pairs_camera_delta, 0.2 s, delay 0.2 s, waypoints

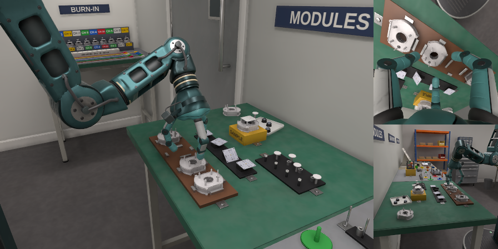R 13 58 725, 4 90 43, -45 -37 81, 75, tips 0 -46 152, 40 23 152, -40 23 152. Base. Camera 429, -2 -91 -42

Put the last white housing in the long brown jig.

position x=-1 y=-35 z=-16 rotation rx=+1.6 ry=-2.5 rz=-6.2 grip=+2 thumb thumb_x=+0 thumb_y=-1 thumb_z=+0 index index_x=+1 index_y=+1 index_z=+0 middle middle_x=-1 middle_y=+1 middle_z=+0 | base forward=+0 left=+0 turn_left=+0.0
